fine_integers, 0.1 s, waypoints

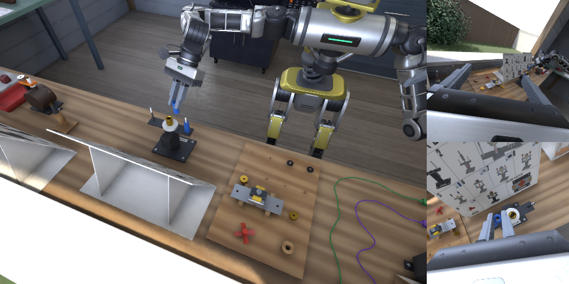R 464 -448 239, 52 -19 -83, -35 -94 0, 16. L 404 177 364, 66 -75 -7, -74 -66 10, 110. Base. Camera 952 -175 716, -61 -19 -77, -30 95 0
46397,-44818,23887,28682,-5193,8612,1593,40397,17727,36416,17946,-7108,16015,11000,0,0,0

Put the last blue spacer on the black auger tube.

45798,-49950,23587,28266,-6273,8487,0,40421,17736,36405,17952,-7105,16015,11000,-30,0,0
